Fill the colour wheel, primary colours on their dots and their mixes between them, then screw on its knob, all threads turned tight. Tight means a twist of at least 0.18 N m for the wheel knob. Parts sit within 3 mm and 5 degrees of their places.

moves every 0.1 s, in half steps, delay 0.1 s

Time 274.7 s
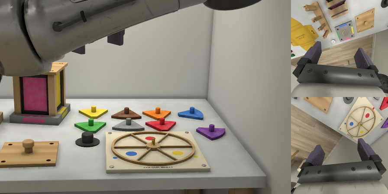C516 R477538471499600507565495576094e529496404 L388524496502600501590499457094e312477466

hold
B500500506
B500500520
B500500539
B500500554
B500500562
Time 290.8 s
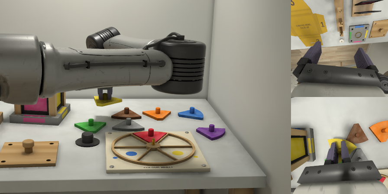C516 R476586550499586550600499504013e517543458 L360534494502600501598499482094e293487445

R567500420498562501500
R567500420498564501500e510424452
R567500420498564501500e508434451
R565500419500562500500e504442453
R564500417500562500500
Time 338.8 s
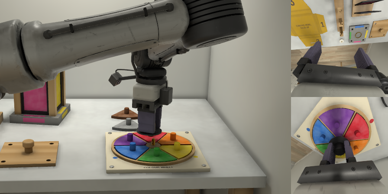C516 R506590495500600500532501595028e525514422 L360534494502600501598499482094e293487445

R504504499
hold
hold
hold
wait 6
R500506500
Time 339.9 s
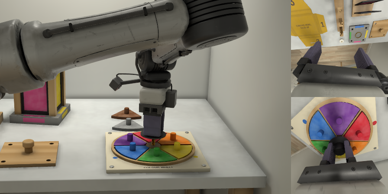C516 R508591495500600499522501597028e525514421 L360534494501600501598499482094e293487445

R502512499
R502514499
R502512499
R500512500
R500510500
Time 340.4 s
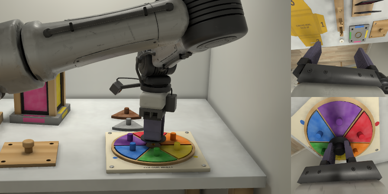C516 R508594495500600499522501597028e525514422 L360534494501600501598499482094e293487445

R500506500
hold
hold
R500506500
R500510500
R500510500
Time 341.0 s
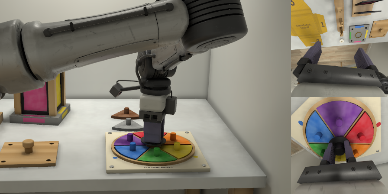C516 R508595495500600500522501597028e525515423 L360534494501600501598499482094e293487445

R500508500500504500500
R500504500500532500500
R500504500500564500500e502506499
R500504500500592500500
R500504500500608500500
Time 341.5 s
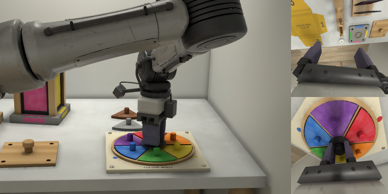C516 R508597495500600500543500590028e525515423 L360534494501600501598499482094e293487445

R500504500500616500500
R500504500500618500500
R500504500500618500500e499500503
R501504502500620500500
R501504502500620500500
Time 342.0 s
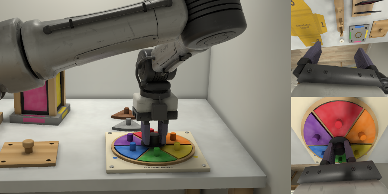C516 R508597494500600500599500514028e525513423 L360534494501600501598499482094e293487445

R501504502500618500500
R501504502500618500500
R501504502500618500500e499498503
R501504502500618500500
R503504501500618500500
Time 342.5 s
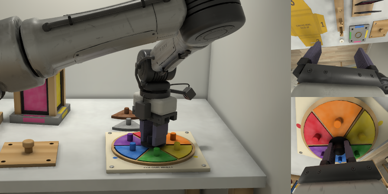C516 R508597494500600500562500422028e524512424 L360534494501600501598499482094e293487445

R503504501500618500500
R503504501500618500500e498496504
R503504501500618500500
R503504501500616500500
R503504501500604500500
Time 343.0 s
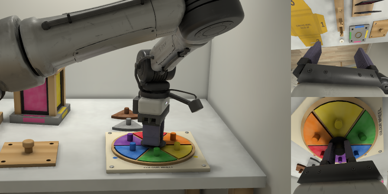C516 R508597495500600500464500407028e524510425 L360534494501600501598499482094e293487445

R502504499500586500510e499498503
R502504499500554500500
hold
hold
hold
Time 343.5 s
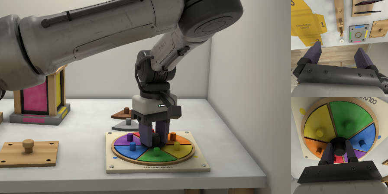C516 R508597495501600500417500444038e523509426 L360534494501600501598499482094e293487445

hold
R500498500500466500500
R500494500500432500500
R500496500500404500500
R500498500500388500500e504510492
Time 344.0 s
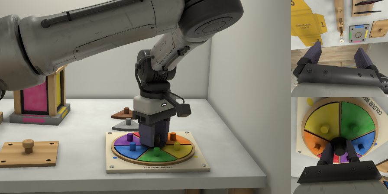C516 R508597495500600500438500422038e523509426 L360534494501600501598499482094e293487445

R500500500500380500500
R498500501500380500500
R500500500500380500500
R500500500500380500500e504512495
R500500500500380500500
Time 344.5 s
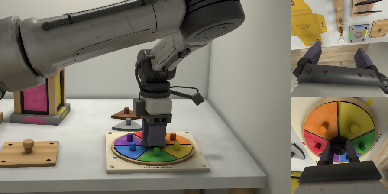C516 R508596495500600500537500407038e524511425 L360534494501600501598499482094e293487445

R500500500500378500500
R500500500500380500500
R500500500500380500500e502508496
R500500500500380500500
R500500500500380500500
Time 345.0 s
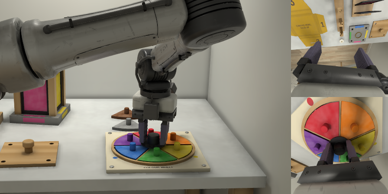C516 R508596495500600500599500488038e525513424 L360534494501600501598499482094e293487445

R500500500500380500500
R500500500500380500500e504510495
R500500500500378500500
R500500500500378500500
R502502499500380500500
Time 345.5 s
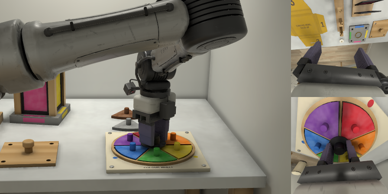C516 R508596495500600500558500581038e525515423 L360534494501600501598499482094e293487445

R500500500500380500500e502508496
R500500500500380500500
R500500500500378500500
R500500500500380500500
R500500500500382500500e502508499
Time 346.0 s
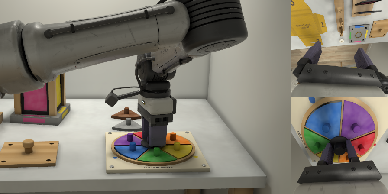C516 R508597495500600500457500590038e526516423 L360534494501600501598499482094e293487445

R500500500500394500500
R500500500500412500462
R500500500500448500500
R500500500500480500500
hold
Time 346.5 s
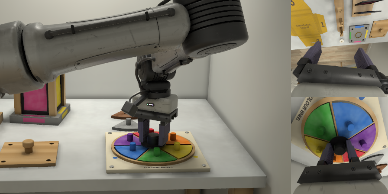C516 R508596495500600500408500539038e526517422 L360534494501600501598499482094e293487445

hold
hold
hold
hold
R500500500499532498500
R502500499499568498500e499502503
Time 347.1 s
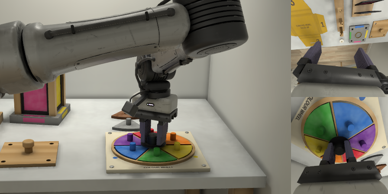C516 R508596495500600500408500540029e526517422 L360534494501600501598499482094e293487445

R502500499500598500500
R502500499500612500500
R500500500498618501500e499498503
R500500500498620501500
R500500500500620500500
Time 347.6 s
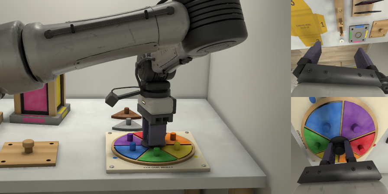C516 R508597495500600500476500597029e526516423 L360534494501600501598499482094e293487445

R500500500500622500500
R500500500500622500500e500500500
R500500500500620500500
R500500500500620500500
R500500500500620500500
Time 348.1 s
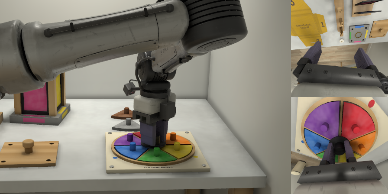C516 R508597495500600500573500568029e525515423 L360534494501600501598499482094e293487445

R500500500500620500500
R500500500500620500500e500500500
R500500500500620500500
R500500500501622502500
R501500502501620502500
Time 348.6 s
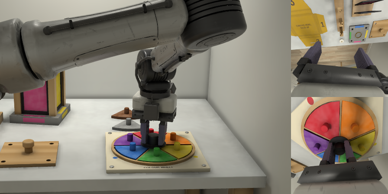C516 R508597495500600500595500469029e525514423 L360534494501600501598499482094e293487445

R501500502500620500500
R501500502500620500500e500498500
R501500502500620500500
R501500502500622500500
R503500501500622500500
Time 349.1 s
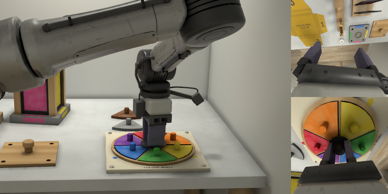C516 R508597495500600500518500402029e524512424 L360534494501600501598499482094e293487445

R503500501500620500500
R502500499500618500500e498496501
R502500499500606500500
R502500499500588500510
R502500499500552500509
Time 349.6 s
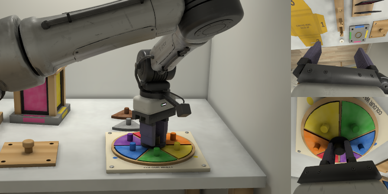C516 R508597495500600500427500432029e524510425 L360534494501600501598499482094e293487445

R502500499500522500500
R500500500
hold
hold
hold
R500500500500466500500
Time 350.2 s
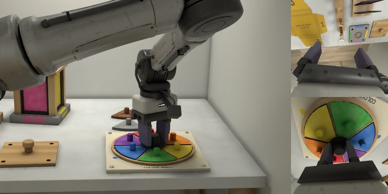C516 R508597495500600500417500445038e523509426 L360534494501600501598499482094e293487445

R500500500500430500500
R500500500500402500500
R500500500500390500500e504510492
R500500500500382500500
R500500500500380500500
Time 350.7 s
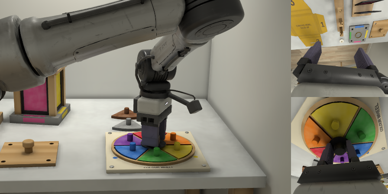C516 R508597495500600500474500403038e524510425 L360534494501600501598499482094e293487445

R500500500500380500500
R500500500500380500500e504510495
R500500500500380500500
R500500500500380500500
R500500500500380500500
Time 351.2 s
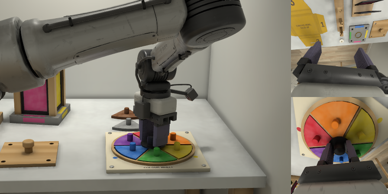C516 R508597495500600500572500431038e524512424 L360534494501600501598499482094e293487445

R500500500500380500500e504512492
R500500500500380500500
R500500500501380502500
R500500500500380500500
R500498500500380500500
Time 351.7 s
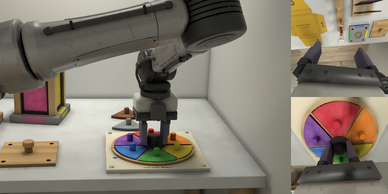C516 R508597495499600500596501529038e525514423 L360534494501600501598499482094e293487445

R500500500500380500500e502506496
R500500500500380500500
R500500500500380500500
R500500500500380500500e502506496
R500500500500380500500
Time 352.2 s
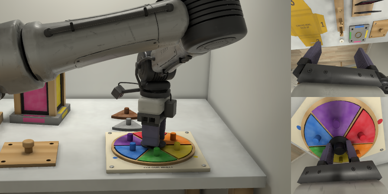C516 R508597495500600500521500598038e525515423 L360534494501600501598499482094e293487445

R500500500500380500500
R500500500500380500500e502508499
R500500500500382500500
R500500500500396500500
R500500500500414500463
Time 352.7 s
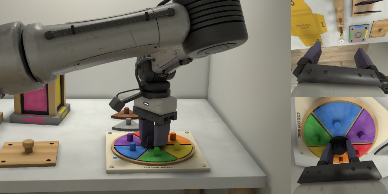C516 R508597495500600500426500567038e526517422 L360534494501600501598499482094e293487445

R500500500500448500500
hold
R500500500500496500500
hold
hold
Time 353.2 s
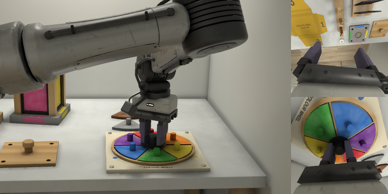C516 R508597495500600500408500540029e526517422 L360534494501600501598499482094e293487445

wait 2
R500500500500534500500e502504499
R502500499500570500500
R500500500500598500500
R500500500500612500500
R500500500500618500500e499502503
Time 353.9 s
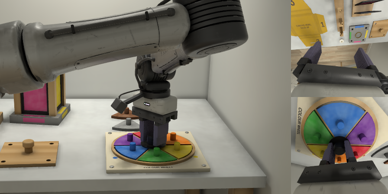C516 R508597495500600500432500573029e526516422 L360534494501600501598499482094e293487445

R500500500500620500500
R500500500500620500500
R500500500498620501500
R500500500500622500500
R500500500500620500500e500500500
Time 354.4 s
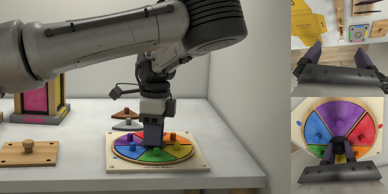C516 R508597495500600500531500595029e525515423 L360534494501600501598499482094e293487445

R500500500500620500500
R500500500500620500500
R500500500500620500500
R500500500500620500500
R500500500500620500500e498498501
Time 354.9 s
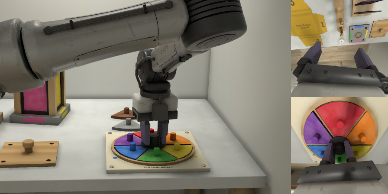C516 R508597495500600500598500519029e525514424 L360534494501600501598499482094e293487445

R500500500500620500500
R500500500500622500500
R500500500500622500500
R500500500500620500500e500498500
R500500500500620500500
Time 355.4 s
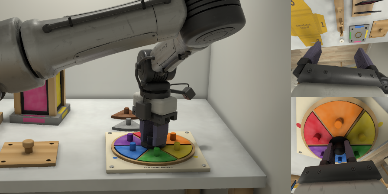C516 R508597495500600500563500423029e524512424 L360534494501600501598499482094e293487445

R500500500500620500500
R500500500500620500500
R500500500500620500500
R502500499500620500500e498494504
R502500499500606500500
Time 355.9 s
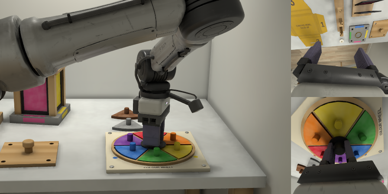C516 R508597495500600500463500407029e524510425 L360534494501600501598499482094e293487445

R500500500500588500510
R500500500500554500508
hold
hold
hold
